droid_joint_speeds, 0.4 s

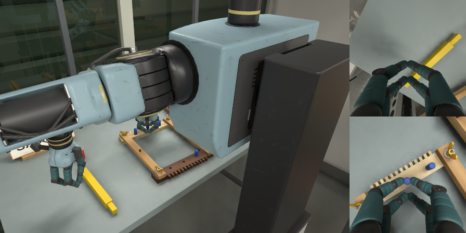R joints 60 15 -92 79 -140 82 19, 509 -63 44, 32 -22 -92, -58 -82 -1, 9, tips 18 -14 130, 19 12 131, -19 7 130, -19 -6 130. L joints 72 85 -101 127 -109 68 -5, 335 325 107, 0 -1 -100, 64 -77 1, 0, tips 19 6 131, 19 -7 131, -19 -7 130, -19 6 130. Torso joints 801. Base. Camera -270 458 641, 65 -56 -50, -65 -76 1

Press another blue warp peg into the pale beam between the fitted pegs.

[-0.01, -0.01, -0.01, -0.03, 0.00, -0.02, -0.02, 1.00, 0.000, 0.000, 0.000, 0.000, 0.000, 0.000, 0.000, 0.000, 0.000, 0.000, 0.000, 0.000, 0.00, 0.00, 0.00, 0.00, 0.00, 0.00, 0.00, 1.00, 0.000, 0.000, 0.000, 0.000, 0.000, 0.000, 0.000, 0.000, 0.000, 0.000, 0.000, 0.000, 0.000, 0.000, 0.000, 0.000]
